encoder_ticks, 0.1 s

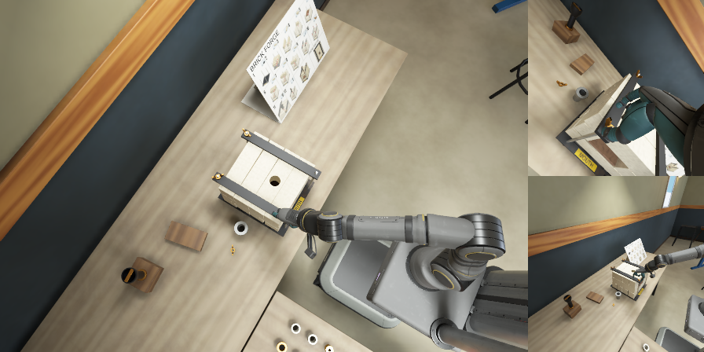R joints 21 17 43 102 -39 34 41, 535 125 239, 0 -2 -100, 100 5 0, 26, tips 12 20 104, 12 79 105, 6 36 62. Torso joints 580. Base. Camera 522 281 1243, 14 -23 -96, -86 -51 0
2285,2236,2536,3214,1609,2440,2511,26,12,20,104,12,79,105,6,36,62,580,0,0,2048

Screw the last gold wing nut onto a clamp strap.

2300,2219,2557,3180,1652,2482,2470,20,12,17,104,12,62,105,6,36,62,580,0,0,2048
